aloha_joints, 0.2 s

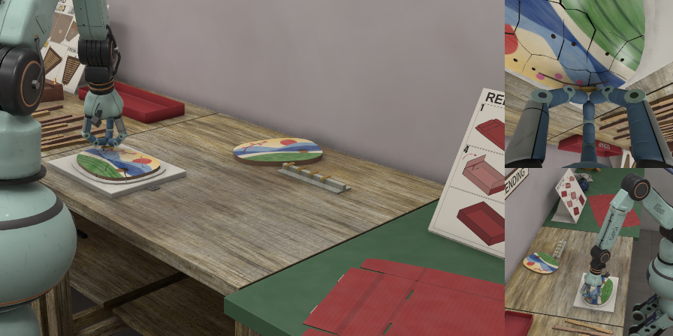R joints -38 32 120 -10 9 -62, 348 312 43, 15 19 -97, -33 94 13, 5, tips 0 -11 133, 9 5 133, -9 5 133. Torso joints 277. Base. Camera -548 -1307 660, 60 72 -35, 77 -64 1
[-0.666, 0.562, 2.086, -0.174, 0.151, -1.074, 0.03, 0.000, -0.011, 0.133, 0.009, 0.005, 0.133, -0.009, 0.005, 0.133, 0.277, 0.000, 0.000, 0.000]

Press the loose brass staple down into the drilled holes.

[-0.668, 0.562, 2.093, -0.239, 0.140, -1.009, 0.00, 0.000, -0.006, 0.133, 0.004, 0.003, 0.133, -0.005, 0.003, 0.133, 0.277, 0.000, 0.000, 0.000]
